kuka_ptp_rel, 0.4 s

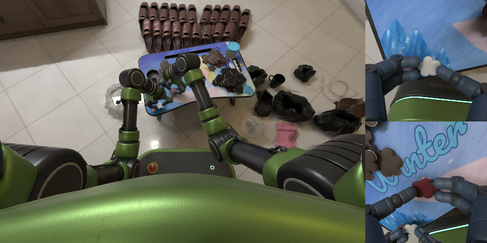R joints -24 18 93 30 -84 133, 541 47 279, 0 0 -100, -26 -96 0, 24, tips 0 -22 129, 12 19 131, -12 19 131. L joints -5 1 114 41 -105 113, 454 117 279, 0 0 -100, 6 -100 0, 22, tips 0 23 129, 12 -16 131, -12 -17 131. Torso joints 20. Camera 88 0 1000, 36 0 -93, 0 -100 0

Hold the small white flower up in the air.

R: PTP_REL {A1 1.25, A2 2.62, A3 4.36, A4 0.20, A5 -6.36, A6 2.94}
R: GRIP(9.2)
L: PTP_REL {A1 -0.09, A2 1.58, A3 2.94, A4 -1.05, A5 1.15, A6 1.19}
L: GRIP(7.2)
